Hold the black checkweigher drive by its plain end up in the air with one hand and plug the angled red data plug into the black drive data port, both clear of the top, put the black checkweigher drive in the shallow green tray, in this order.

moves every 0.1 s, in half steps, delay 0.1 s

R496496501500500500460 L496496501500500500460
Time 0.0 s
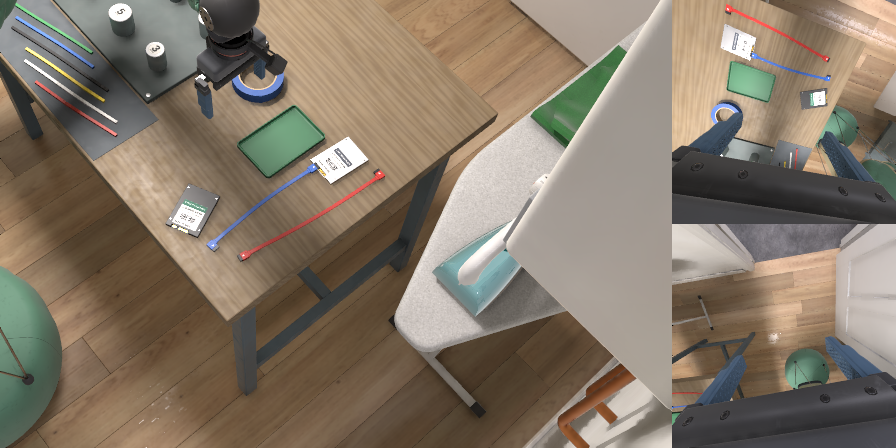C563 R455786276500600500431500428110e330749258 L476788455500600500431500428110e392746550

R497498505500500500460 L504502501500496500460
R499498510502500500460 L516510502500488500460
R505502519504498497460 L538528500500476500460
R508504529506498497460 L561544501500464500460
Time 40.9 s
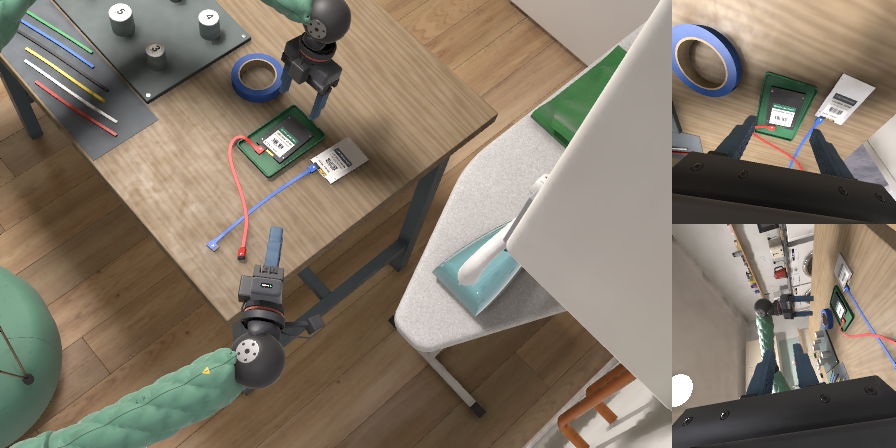C563 R496803397511500599500600500026e376836299 L505834484482597482572501430075e402753548

hold
hold
hold
hold
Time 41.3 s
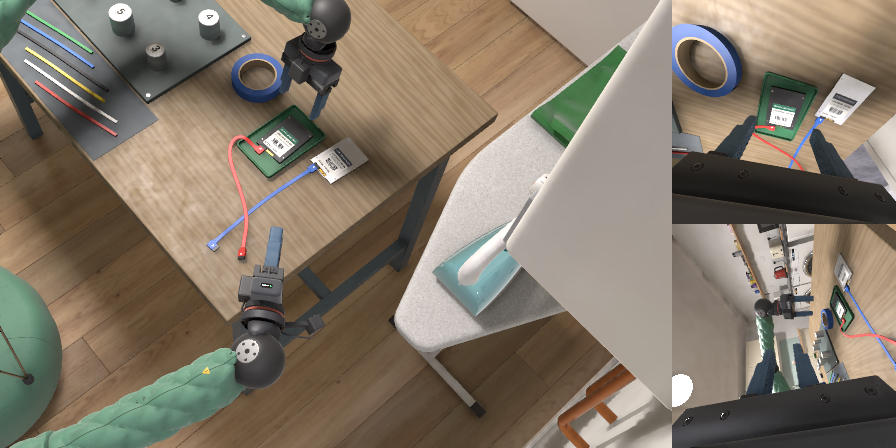C563 R496803397511500599500600500026e376836299 L505834484482597482572501430075e402753548

hold
hold
hold
hold
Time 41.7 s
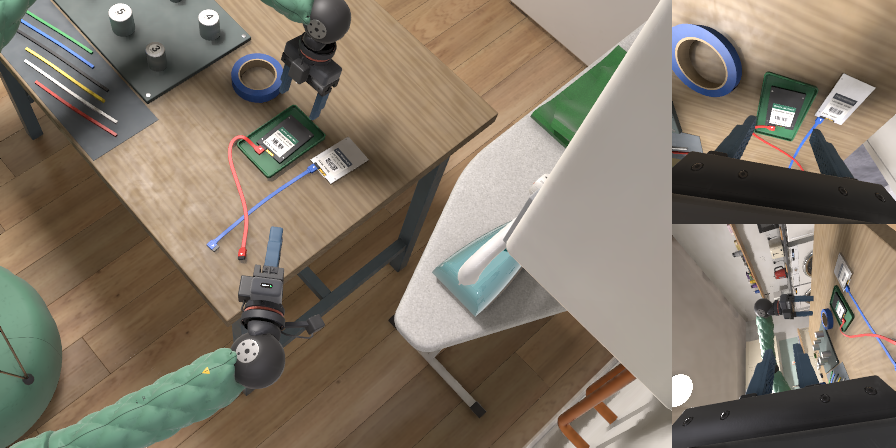C563 R496803397511500599500600500026e376836299 L505834484482597482572501430075e402753548

hold
hold
hold
hold
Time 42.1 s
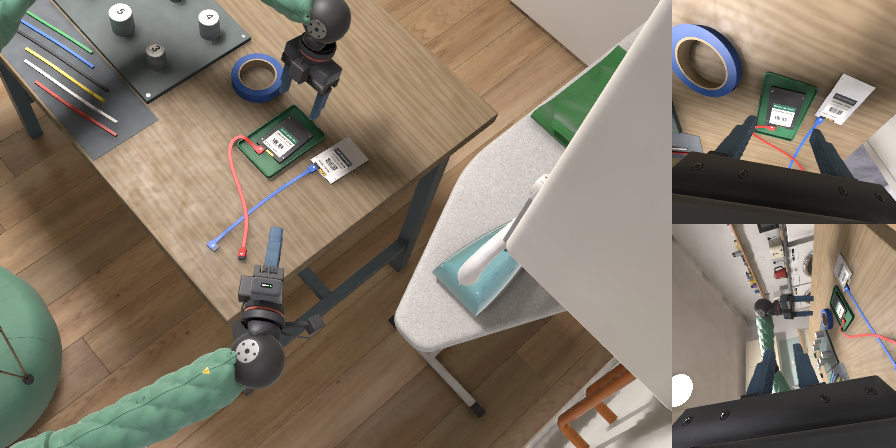C563 R496803397511500599500600500026e376836299 L505834484482597482572501430075e402753548

hold
hold
hold
hold
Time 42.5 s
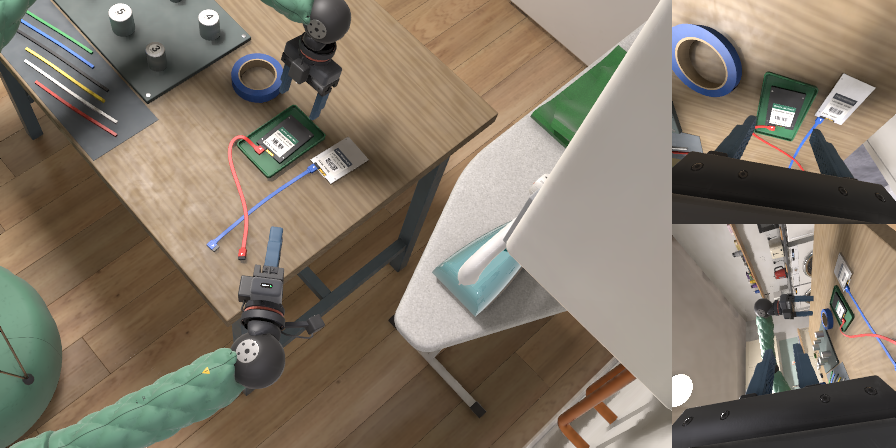C563 R496803397511500599500600500026e376836299 L505834484482597482572501430075e402753548

hold
hold
hold
hold
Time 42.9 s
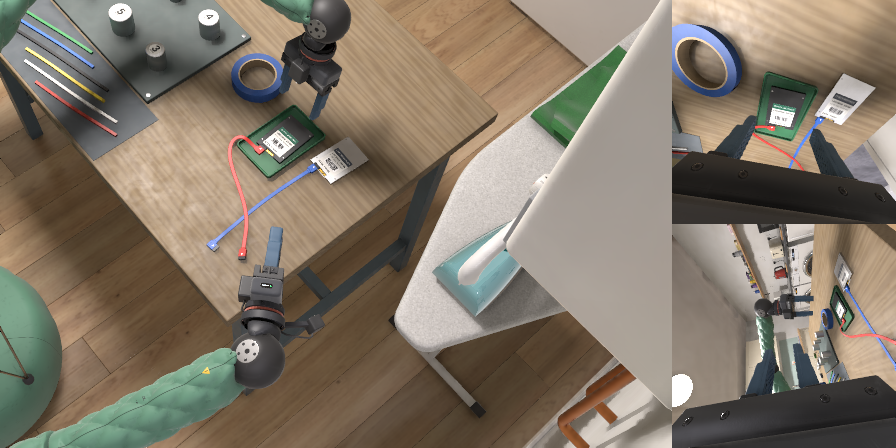C563 R496803397511500599500600500026e376836299 L505834484482597482572501430075e402753548

hold
hold
hold
hold
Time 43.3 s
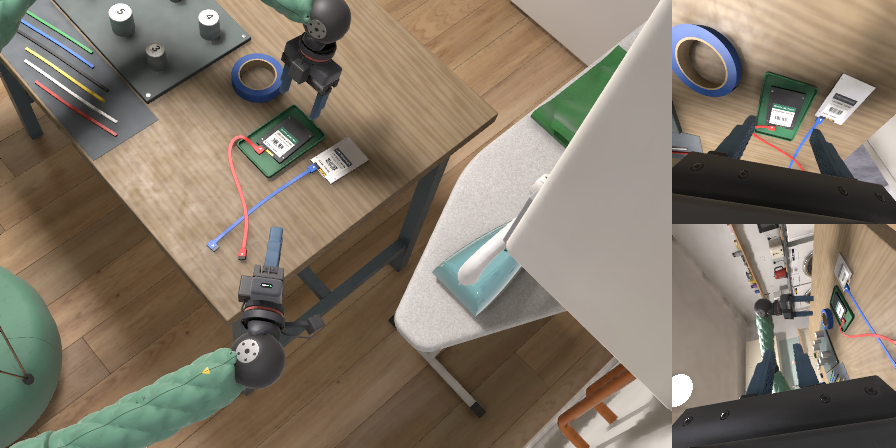C563 R496803397511500599500600500026e376836299 L505834484482597482572501430075e402753548

hold
hold
hold
hold
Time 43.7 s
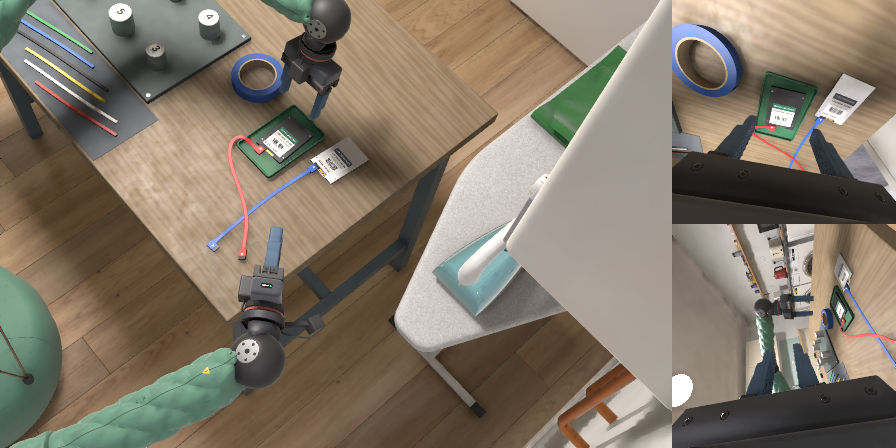C563 R496803397511500599500600500026e376836299 L505834484482597482572501430075e402753548

done
